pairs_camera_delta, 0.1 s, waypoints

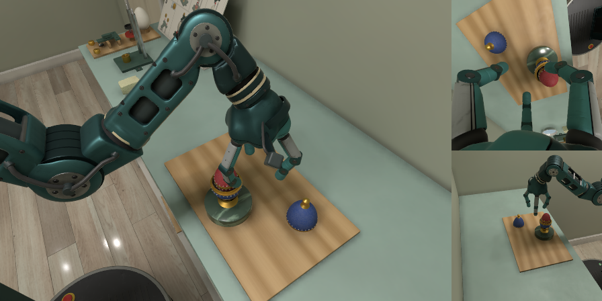R 53 29 510, 5 68 73, -93 -23 28, 72, tips 0 -45 152, 38 22 153, -38 22 152. Camera 557, -6 -67 -74

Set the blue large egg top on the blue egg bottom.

position x=+35 y=+14 z=+4 rotation rx=+0.1 ry=+0.2 rz=-0.2 grip=+1 thumb thumb_x=+0 thumb_y=+0 thumb_z=+0 index index_x=-1 index_y=+0 index_z=+0 middle middle_x=+0 middle_y=+0 middle_z=+0
